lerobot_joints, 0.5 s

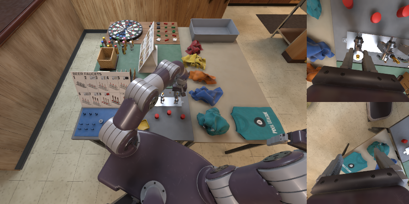R joints 43 25 -5 119 0 41 -43, 323 -434 359, 0 0 -100, 0 100 0, 94. L joints -12 60 28 51 0 40 33, 554 84 124, 1 0 -100, -36 93 0, 29. Torso joints 915. Base. Head 25 60. Camera 4 26 918, 45 21 -87, 42 -91 0
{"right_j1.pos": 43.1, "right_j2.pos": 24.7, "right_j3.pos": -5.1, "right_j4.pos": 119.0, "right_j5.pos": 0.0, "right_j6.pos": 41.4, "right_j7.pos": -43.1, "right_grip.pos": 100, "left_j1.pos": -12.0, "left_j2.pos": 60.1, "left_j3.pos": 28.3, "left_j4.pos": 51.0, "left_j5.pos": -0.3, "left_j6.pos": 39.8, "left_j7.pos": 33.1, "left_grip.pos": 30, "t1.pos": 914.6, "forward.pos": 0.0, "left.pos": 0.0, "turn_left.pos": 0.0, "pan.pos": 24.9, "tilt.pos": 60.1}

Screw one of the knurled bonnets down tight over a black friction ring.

{"right_j1.pos": 43.1, "right_j2.pos": 24.6, "right_j3.pos": -5.1, "right_j4.pos": 119.0, "right_j5.pos": 0.0, "right_j6.pos": 41.4, "right_j7.pos": -43.1, "right_grip.pos": 100, "left_j1.pos": -12.1, "left_j2.pos": 61.1, "left_j3.pos": 28.1, "left_j4.pos": 50.3, "left_j5.pos": -0.3, "left_j6.pos": 39.7, "left_j7.pos": 33.2, "left_grip.pos": 23, "t1.pos": 914.7, "forward.pos": -0.1, "left.pos": -0.1, "turn_left.pos": 0.0, "pan.pos": 24.9, "tilt.pos": 60.1}
